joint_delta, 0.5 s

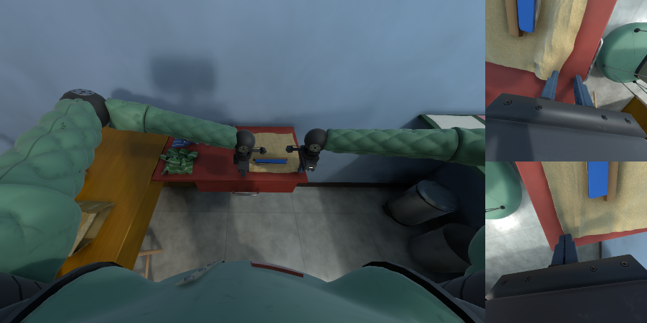R joints 80 62 -107 125 68 -71 -21, 586 -283 792, 4 0 -100, 100 -1 4, 0. L joints 81 29 -109 117 71 -74 2, 587 -7 782, 2 0 -100, -100 1 -2, 30. Torso joints 682. Base. Head 0 52. Camera 138 -3 1434, 61 0 -79, 0 -100 0

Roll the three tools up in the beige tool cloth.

R500500500500500500500499 L509504510504525491492500 B500500500 E501500
